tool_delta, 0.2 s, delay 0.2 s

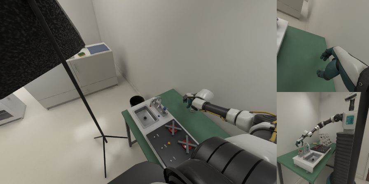R 376 661 544, -1 100 -1, 1 1 100, 42, tips 15 18 124, 24 75 126, 6 75 125, -10 40 66, -22 39 59. Base. Head -30 44. Camera 1569, 0 70 72, 100 0 0

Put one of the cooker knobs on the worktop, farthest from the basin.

R424512525499499491501t500500500i500500500m500500500r500500500l500500500 B500500500 E501500
